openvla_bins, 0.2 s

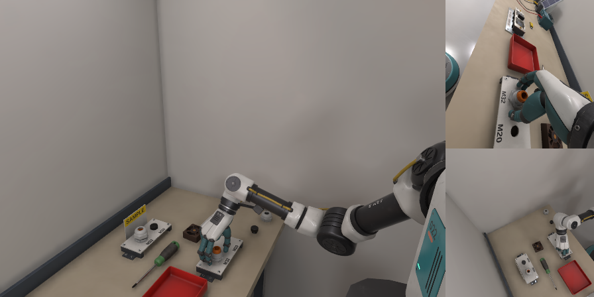R -18 328 954, -1 93 37, -73 25 -63, 58, tips 15 10 124, 24 84 125, 6 83 125, -10 40 66, -22 39 59. Base. Camera 693, 1 -93 -37

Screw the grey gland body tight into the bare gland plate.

128 128 128 127 78 109 115 128 136 128 127 120 128 128 120 128 128 128 128 128 128 128 128 128 128
